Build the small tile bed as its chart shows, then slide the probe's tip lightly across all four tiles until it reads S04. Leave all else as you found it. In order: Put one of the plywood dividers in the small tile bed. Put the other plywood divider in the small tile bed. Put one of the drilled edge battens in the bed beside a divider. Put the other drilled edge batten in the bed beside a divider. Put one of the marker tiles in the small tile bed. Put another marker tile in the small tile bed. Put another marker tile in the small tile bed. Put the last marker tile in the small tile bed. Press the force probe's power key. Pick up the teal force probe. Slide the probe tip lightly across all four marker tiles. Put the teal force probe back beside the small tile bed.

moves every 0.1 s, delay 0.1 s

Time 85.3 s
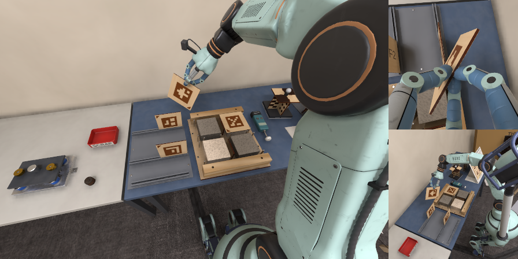C552 R496584373440580507540522589000t500491648i506505646m494505645e545516284 E488553

R548508485490512509500
R548510484489512509500
R547512483489511510500
R548514482488511510500
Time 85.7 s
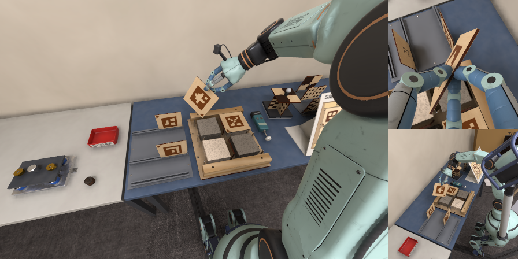C552 R517587367430571509551541575000t500491647i506505646m494505645e552514280 E488553

R548515482487511509500
R547516481487510509500t501517490i490487492m510488492
R546516480487509509500
R547517480486509510500
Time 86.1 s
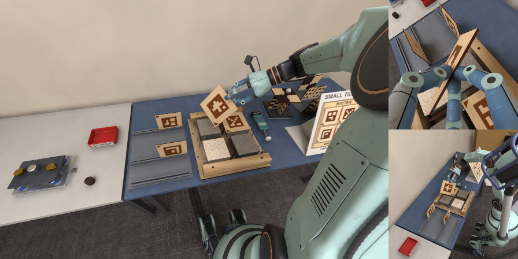C552 R537593359422561510555561557000t500490647i506505646m494505645e559514281 E488553

R546518480486509510500
R546520480486508510500t501518490
R545522479486508509500t501518490
R543527479485507509500t501518490m509488492
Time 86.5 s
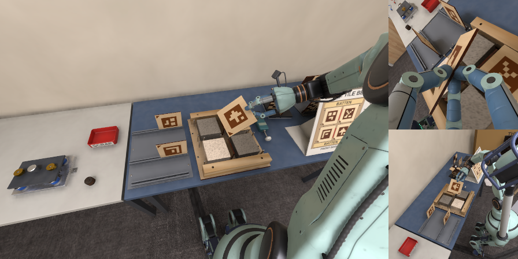C552 R557600350414550510550579536000t500490647i506505646m494505645e569519286 E488553

R539531480486506509500t501518490
R529535483488505508500t501518490
R517537486491503506500t501518490
R505531491494501503500t501518490
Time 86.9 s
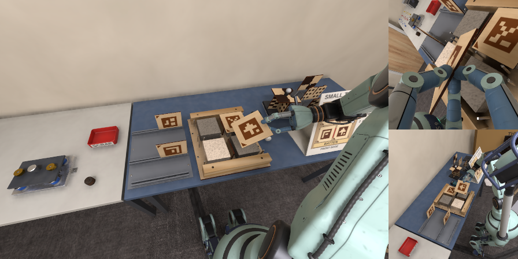C552 R573612342409540510541590514000t500490647i506505646m494505645e583527292 E488553

R498524495t501518490m509488493
R497513498t501518490
Rt502518490m508488493
Rt502518490
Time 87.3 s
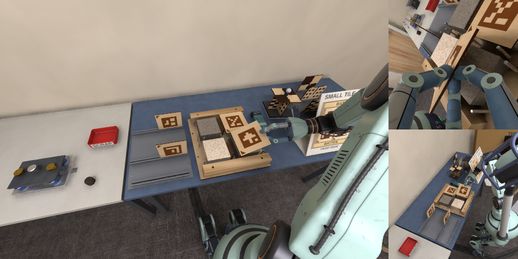C552 R574622339408538509539592509001t500490647i506505646m494505646e588533296 E488553

R500500500t502518490
R499501500t502517490i491488492m507488493
R497506499499501501500t501516491i492489493m506489494
R495511498498502501500t501515492i493490494m505489495
R494513498t501515492
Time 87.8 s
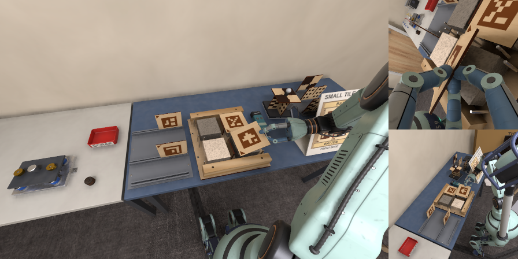C552 R574624339408538509539592508001t500490647i506505646m494505646e589533296 E488553

R494513499t501514492i493491494m504489495
R498511500498501498500t501514492i494491495
R502509500497501497500t501514492
R504509500497502496500t501514493
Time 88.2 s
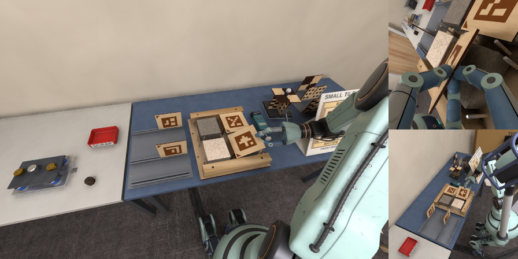C552 R572629338408539510539592505001t500490647i506505646m494505646e589535298 E488553

R504510501497502495500t501514493m504490496
R503510501496501494500t501514493i494492495
R502510501496501495500t501514493
R502509501497501495500t500512494i490493493m510493493
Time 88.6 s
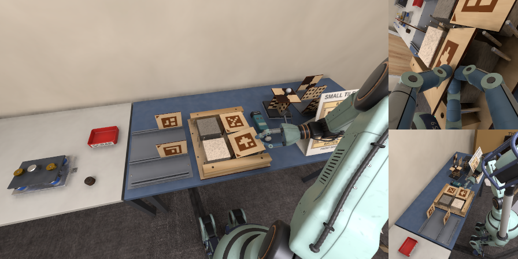C552 R573633339411545510545589500001t500490647i506505646m493505646e589535298 E488553

R502509501497501495500
R501508501497501496500
R501507500497501496500
R501507500498500496500t500510495i491492493m508492494
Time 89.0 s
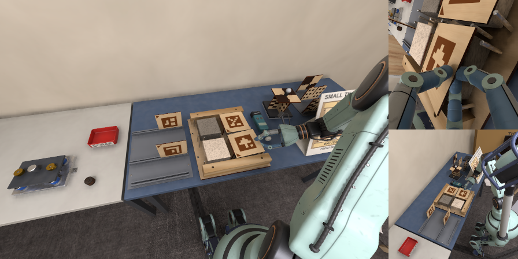C552 R574637339414551509551586495002t500491647i506507647m494507646e589535299 E488553

R500507500498500496500t500507497i494493496m505493496
R500507501497500496500
R500507501
R499506500499500498500
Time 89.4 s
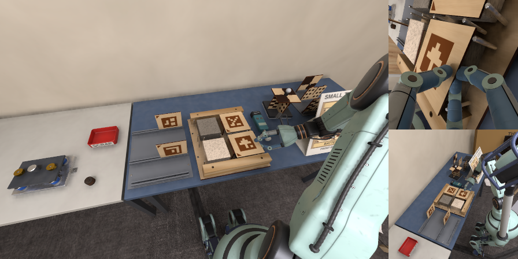C552 R575640339417555507555583492003t500490647i506507647m494507646e588535299 E488553

hold
hold
R499504500i494493495
R500504501t500505498i498495497m502496498
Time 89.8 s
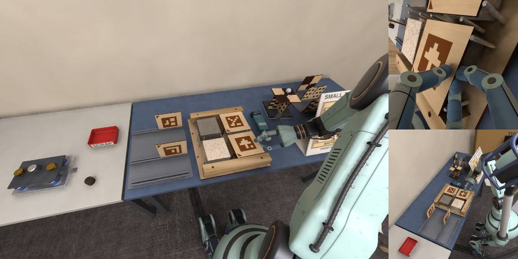C552 R575640339417556507555583492003t500490647i506507647m494506646e588535299 E488553

R502504501t500499499i504499499m496500500
R504503501t500494499i508501499m492502500
R508502502t500495499i508502500m491503501
R511498502t500497499m491504501
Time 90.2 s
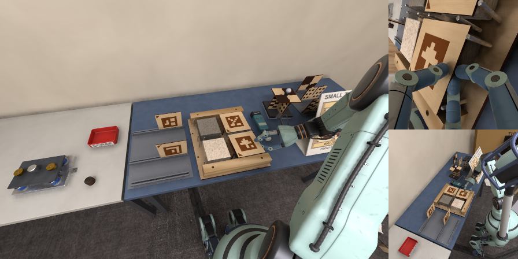C552 R576641339418556507556583492011t500484647i511507646m490506645e589536300 E488553

R509490502m495502501
R504483501i501500500m499501500
R501481500t500501500m501500500
R501483500
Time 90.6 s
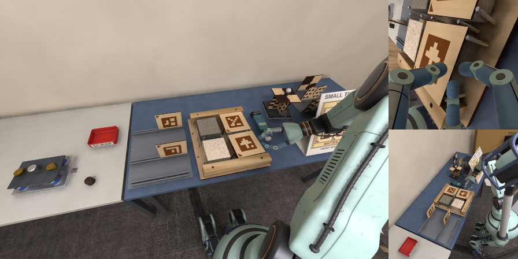C552 R579636340418557507556582492019t500482646i515508647m484509647e589535298 E488553

R501489500
hold
hold
hold
R503505495
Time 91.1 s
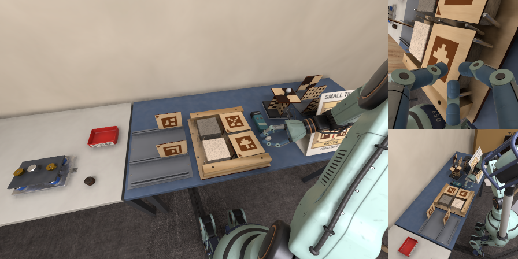C552 R579632340418557506556582492018t500483646i515508647m485509647e587532296 E488553

R504510490
R503512490
R500511493
R498507497
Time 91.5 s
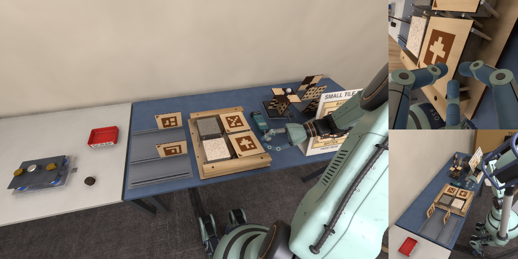C552 R580636337418557507556582492018t500483646i515508647m485509647e589533296 E488553

R496502500
R496500500
R497500500
hold
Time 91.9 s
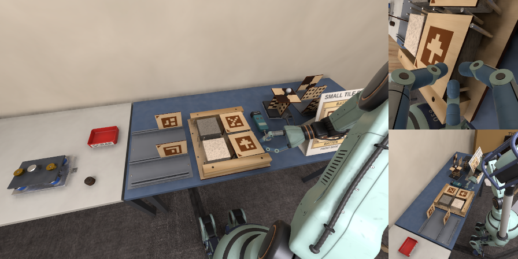C552 R579637336418557506556582492018t500483646i515508647m485509647e589534297 E488553

R501498501
R503496501
R506493502
R505489503
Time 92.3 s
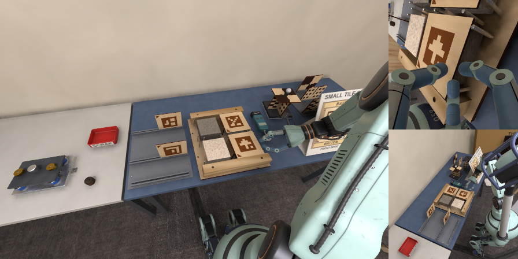C552 R579637336418557506556582492018t500483646i515508647m485509646e589533296 E488553

R503486503
R501490501
hold
hold
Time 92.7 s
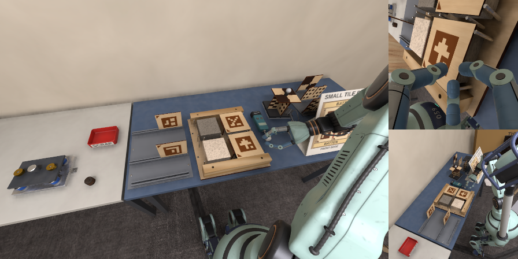C552 R581632337418557507556582492018t500483646i515508647m485509646e588532295 E488553

hold
R494491502t500495500i504503500m496502500
R487482504501499499500
R476475507505496496500
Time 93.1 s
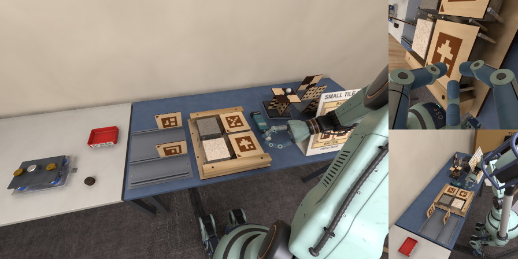C552 R579629338418557506556582492022t500481646i517509646m484509646e587531294 E488553

R467472510509493494500
R461475511511491493500
R460481511512490492500
R463486511512489491500
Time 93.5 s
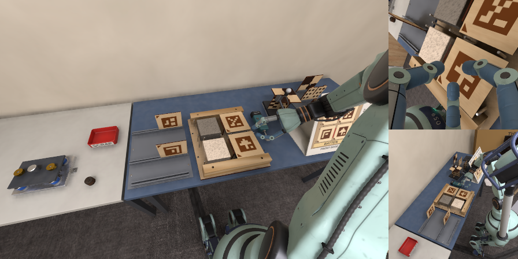C552 R565619342423564506564576509027t500478646i519511647m481511647e574522289 E488553

R464488511512488491500
R464489510512488491500
R464490510511488491500
R465491510510487491500
